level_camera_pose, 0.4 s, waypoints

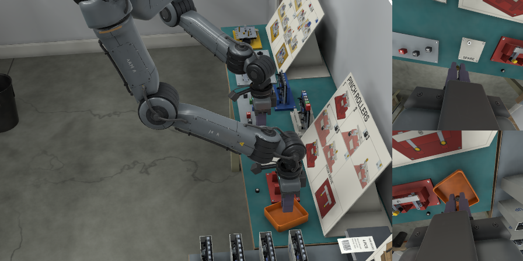R 189 1219 1250, 0 100 0, 4 0 -100, 12. L 141 1169 1563, 1 100 0, 4 0 -100, 8. Base. Camera 1271, -3 60 80, 100 6 0
R547805563500600500504500400012 L535792641501600500504500400008 B500500500

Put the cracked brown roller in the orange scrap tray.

R547812563500600500504500400000 L535792641501600500504500400000
